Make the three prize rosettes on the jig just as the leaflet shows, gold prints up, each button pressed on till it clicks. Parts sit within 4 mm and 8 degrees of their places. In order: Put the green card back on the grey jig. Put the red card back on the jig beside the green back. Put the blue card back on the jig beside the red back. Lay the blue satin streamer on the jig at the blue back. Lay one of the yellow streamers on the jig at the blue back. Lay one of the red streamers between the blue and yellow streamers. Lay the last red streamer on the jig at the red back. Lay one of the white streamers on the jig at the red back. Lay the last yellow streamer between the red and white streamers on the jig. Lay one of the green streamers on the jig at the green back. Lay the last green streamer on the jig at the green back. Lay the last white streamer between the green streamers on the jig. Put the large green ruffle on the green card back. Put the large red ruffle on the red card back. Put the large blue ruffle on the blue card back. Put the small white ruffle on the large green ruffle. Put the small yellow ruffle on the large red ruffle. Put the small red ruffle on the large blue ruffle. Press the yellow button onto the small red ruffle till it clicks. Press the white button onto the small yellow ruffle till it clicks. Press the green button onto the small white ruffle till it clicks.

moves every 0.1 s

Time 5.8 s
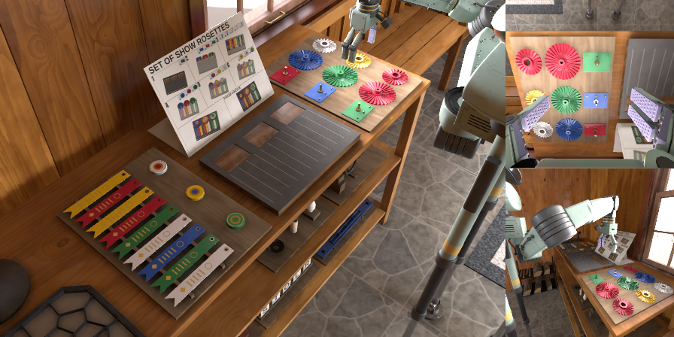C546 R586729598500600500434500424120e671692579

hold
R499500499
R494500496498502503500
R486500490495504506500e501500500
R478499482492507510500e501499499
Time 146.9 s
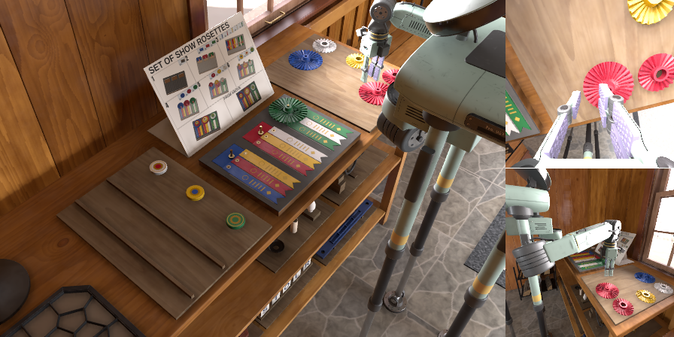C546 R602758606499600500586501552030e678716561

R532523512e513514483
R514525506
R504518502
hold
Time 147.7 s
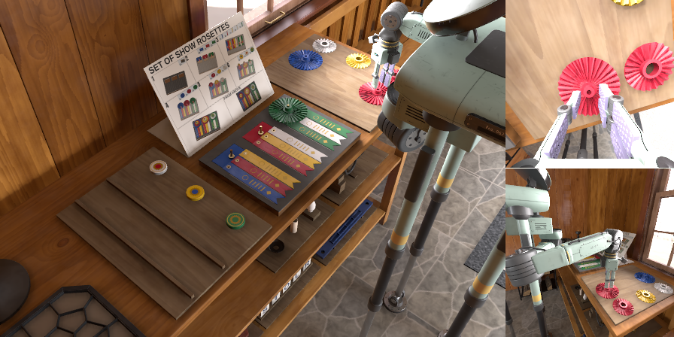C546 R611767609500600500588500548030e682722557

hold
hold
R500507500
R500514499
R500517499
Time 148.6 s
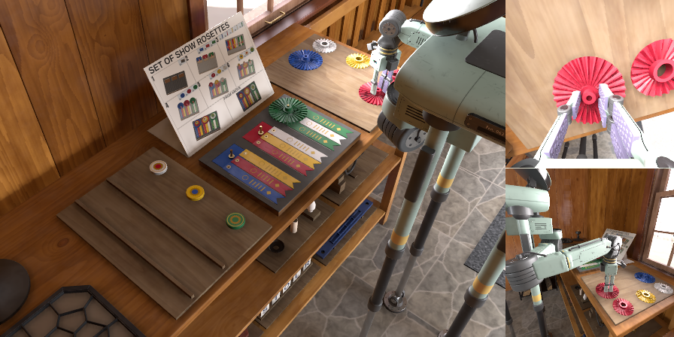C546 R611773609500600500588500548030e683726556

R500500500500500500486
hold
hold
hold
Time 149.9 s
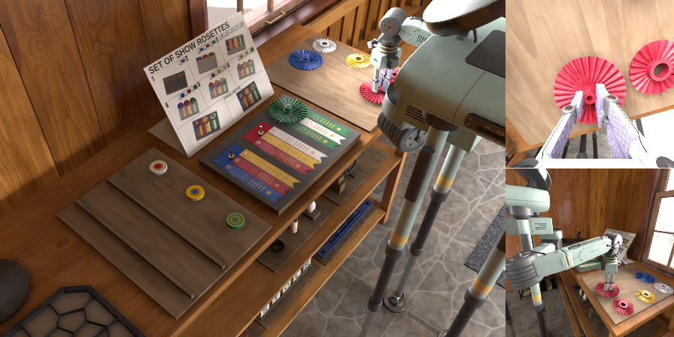C546 R611769609500600500588500548020e683725556

R488461493500499500500e494477506
R476462486500498500500e489476512
R463475480500496500500e485479518
R454489475499495500500e481484524
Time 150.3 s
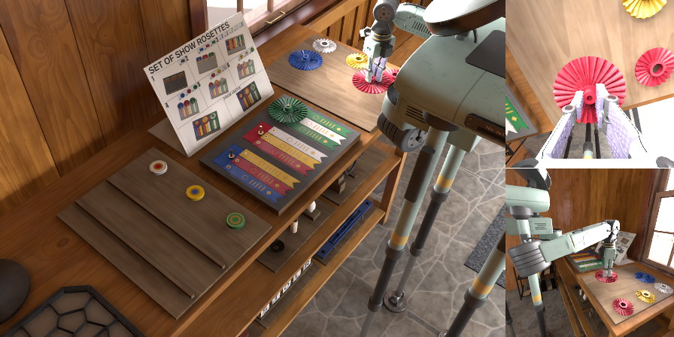C546 R599757603500600501586499552020e679715561

R450499473499495500500e478489528
R450500473499495501500e474489529
R449500472500495501500e470488530
R449500472500495501500e465487531
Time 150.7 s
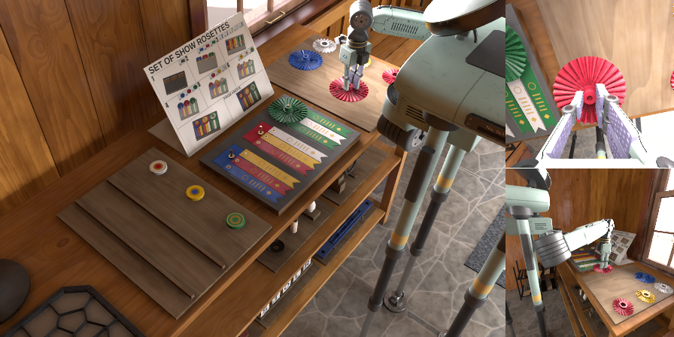C546 R578756591501600500582499558020e668710573

R450500473500495501500e461486530
R451500473499495501500e458487529
R450500473499495501500e453487528
R450501473500495500500e449488527
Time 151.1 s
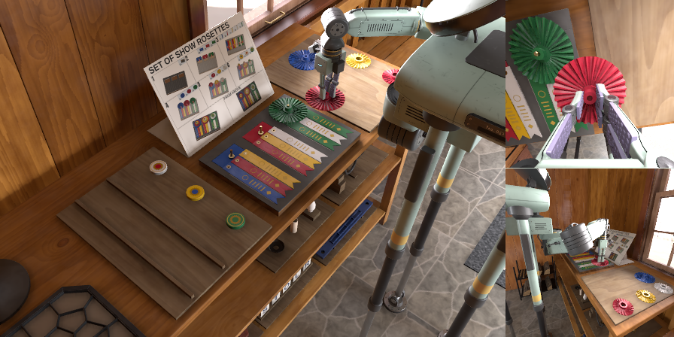C546 R558756580500600500577500563020e650704585

R450501473500495500500e446486523
R451500473500495501500e446487518
R450499473500495501500e443499520
R449500473500495501500e439509520
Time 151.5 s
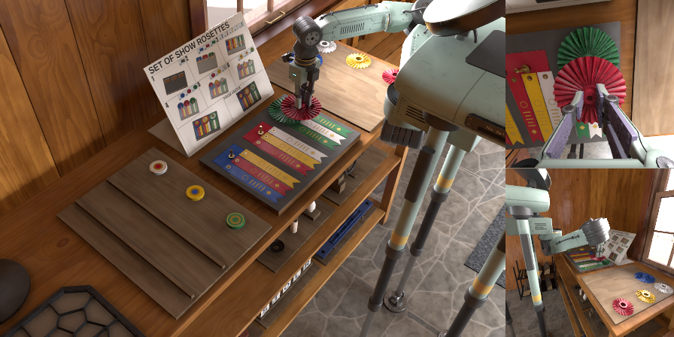C546 R538756569501600500573499569020e627699594

R449501473499495501500e438507514
R449500472500495501500e438497505
R450500472500495501500e440493499
R452501474500495500500e443495496
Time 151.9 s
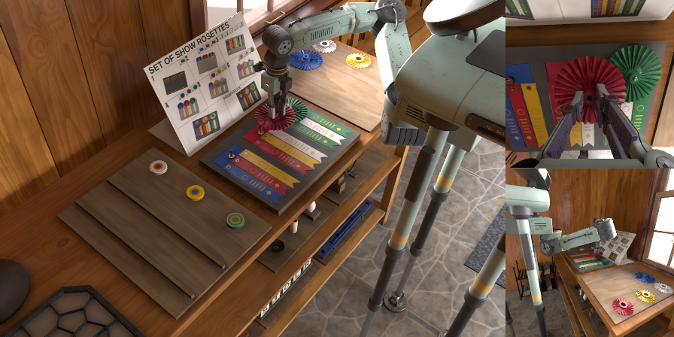C546 R517757558501600500568500574020e601699597

R464508481500496500500e458501496
R478513488500498501500e475505498
R490510495
hold
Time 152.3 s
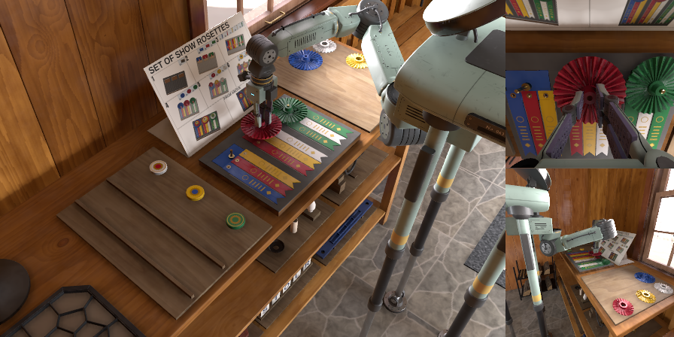C546 R508760553500600500566500576020e588700596

hold
hold
hold
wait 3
R500502500
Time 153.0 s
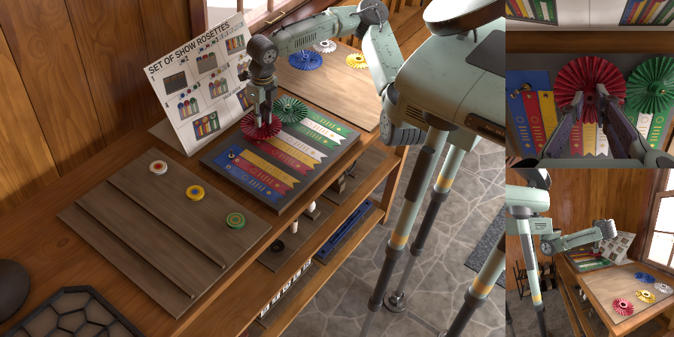C546 R508760553500600500566500575020e588700596

R500503501
R500505500
R500505500
R500506500
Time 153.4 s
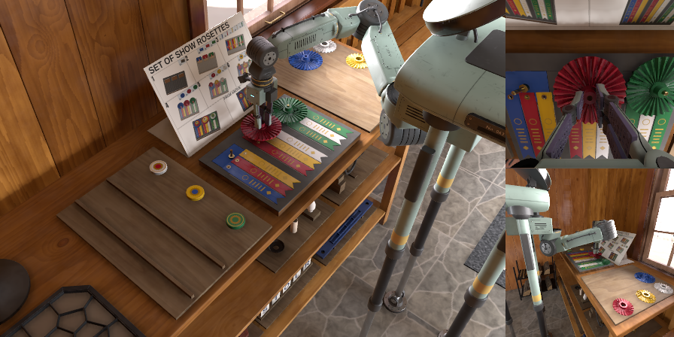C546 R508762553500600500566500576020e588701596

R500506500
R500506500
R500505500
R500505500
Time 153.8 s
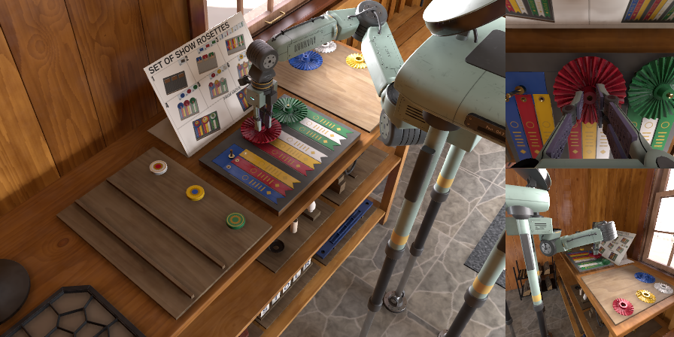C546 R508765553500600500566500576020e588703597

R500505500
R500506500
R500506500
R500506500e501500500
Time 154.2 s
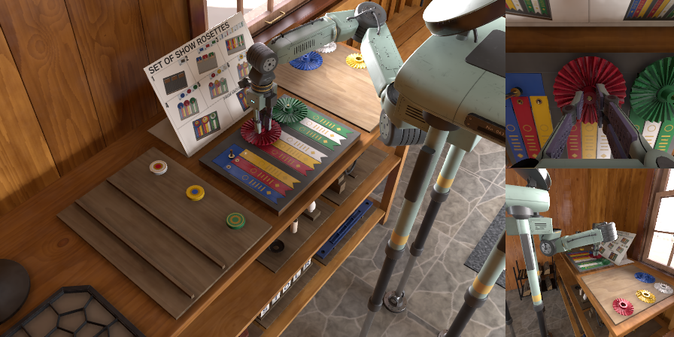C546 R508767553500600500566500576020e587704597

R500504500
hold
hold
R500500500500500500510
hold
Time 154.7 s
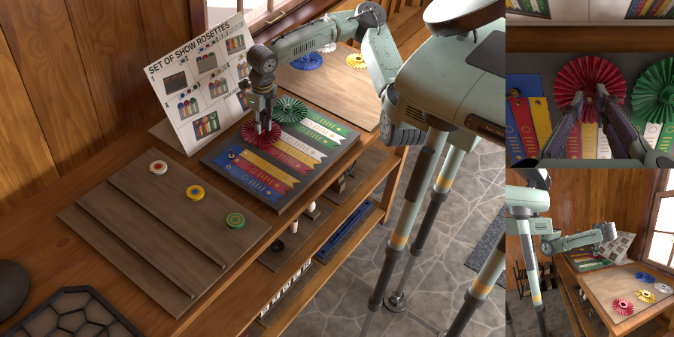C546 R508768553500600500566500576020e588704597

hold
hold
hold
hold
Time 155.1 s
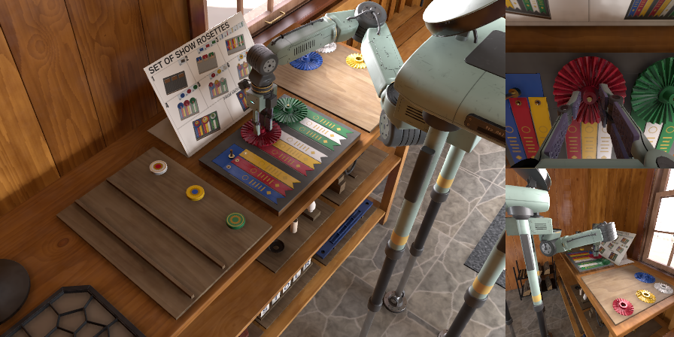C546 R508768553500600500566500576030e588704597

R501487503
R503474508
R509470522500502500503e521489500
R515477536500504500500e531492502
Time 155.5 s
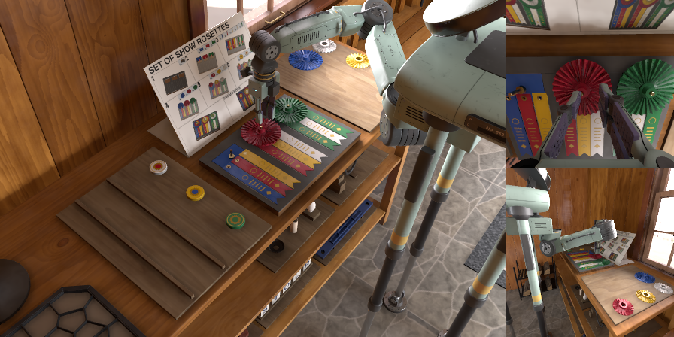C546 R511759560500600500567500574033e591701597

R519488547500506500500e536499503
R520496550500506500500e536505504
R521500551500506500500e534508503
R521500552500506500500e531506501
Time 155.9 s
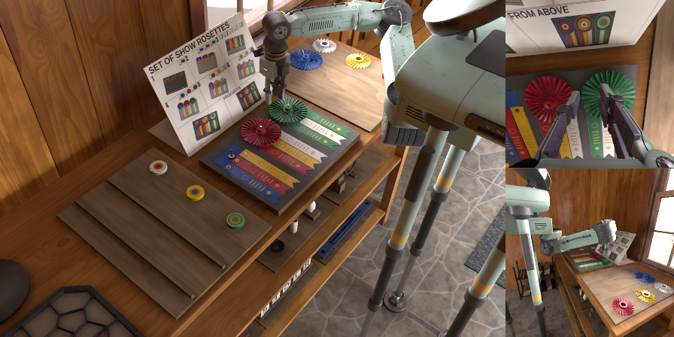C546 R519756580499600499573501568033e606702598

R521501551500506499500e527506500
R520500551501506499500e524504499
R521500552501506500500e522505499
R521500552501506500500e520505499
